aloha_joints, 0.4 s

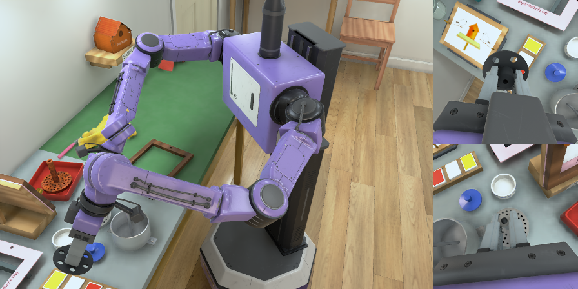R joints 100 5 68 73 62 48 38, 647 102 78, 56 34 -75, 52 -85 0, 17. L joints 74 43 129 73 21 105 142, 697 351 182, 49 8 -87, -34 -90 -28, 29. Torso joints 672. Base. Camera 621 914 877, -31 -71 -63, -92 40 1
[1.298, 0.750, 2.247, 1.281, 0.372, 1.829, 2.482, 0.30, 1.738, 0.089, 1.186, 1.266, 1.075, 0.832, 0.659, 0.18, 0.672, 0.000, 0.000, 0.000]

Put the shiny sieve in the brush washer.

[1.298, 0.752, 2.247, 1.283, 0.372, 1.829, 2.483, 0.00, 1.831, 0.109, 1.237, 1.283, 1.168, 0.914, 0.555, 0.01, 0.672, 0.000, 0.000, 0.000]
